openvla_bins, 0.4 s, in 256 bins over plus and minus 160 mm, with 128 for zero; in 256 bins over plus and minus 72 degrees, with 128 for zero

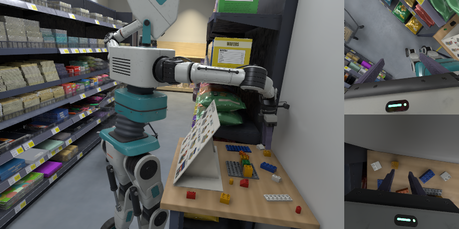R 473 151 1143, 5 96 27, -14 27 -95, 50. L -160 -332 1461, -6 96 28, 65 25 -72, 128. Base. Camera 520, 5 -96 -29

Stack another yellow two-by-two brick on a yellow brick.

142 143 153 128 129 127 99 128 128 128 128 128 128 255 128 128 128
